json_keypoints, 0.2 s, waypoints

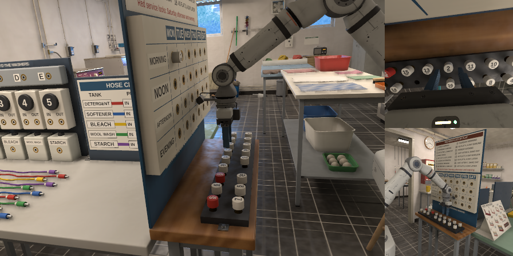R 628 56 931, -1 1 -100, 11 -99 -1, 44. Camera 400 917 1249, 36 -89 -28, -93 -36 -7
{"arm": {"points": [629.2, 54.9, 1050.9, 624.5, 87.7, 931.2, 631.7, 23.7, 930.6]}}

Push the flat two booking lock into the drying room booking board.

{"arm": {"points": [629.3, 54.9, 1025.8, 624.9, 84.3, 906.0, 631.4, 27.2, 905.5]}}
